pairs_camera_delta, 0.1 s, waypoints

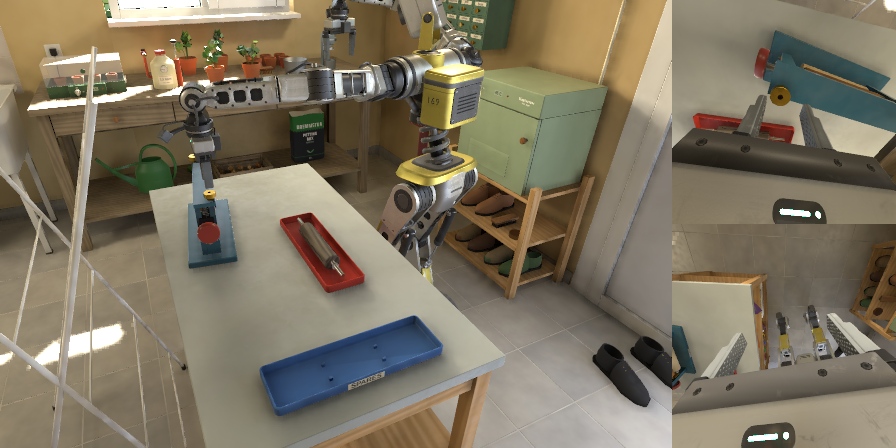R 12 -640 1679, 0 86 51, 76 -33 55, 110. L -329 -115 1144, 0 86 52, -37 -48 79, 46. Base. Camera 720, 0 -86 -51

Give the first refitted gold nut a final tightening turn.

R: position x=+0 y=+0 z=+1 | L: position x=+2 y=+9 z=-1 rotation rx=+0.0 ry=-1.3 rz=-0.8 | base forward=+0 left=+0 turn_left=+0.0
